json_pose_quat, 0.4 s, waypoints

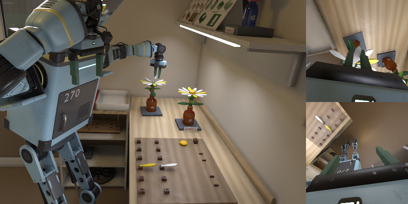R 303 -206 519, 0 0 -100, 0 -100 0, 110. L 156 811 268, -2 0 -100, 100 3 -2, 19. Base. Camera 760 -807 733, -33 87 -36, 92 38 7
{"right": {"position": [0.303, -0.206, 0.519], "rotation": [0.001, -1.000, 0.000, -0.001], "gripper": 0.110}, "left": {"position": [0.156, 0.811, 0.268], "rotation": [0.007, -0.697, -0.717, 0.006], "gripper": 0.019}, "base": [0.000, 0.000, 0.000]}

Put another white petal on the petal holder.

{"right": {"position": [0.302, -0.205, 0.520]}, "left": {"position": [0.156, 0.811, 0.261], "gripper": 0.009}}
